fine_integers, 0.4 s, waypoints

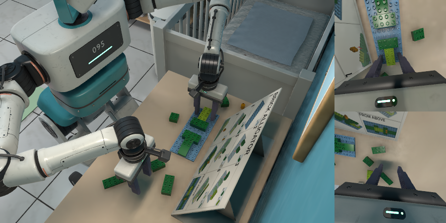R 460 -180 117, 1 0 -100, 21 -98 0, 54. L 427 199 24, 0 0 -100, -98 -18 0, 54. Base. Camera 799 -419 977, -41 45 -79, 77 64 -4
46005,-17977,11710,-31224,-3326,-142,5446,42670,19946,2363,24129,-20113,28,5446,0,0,0

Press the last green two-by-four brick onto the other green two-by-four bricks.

47080,-15482,10303,-31121,4346,-143,5446,43105,21591,6288,24128,-20114,29,5446,3,5,2
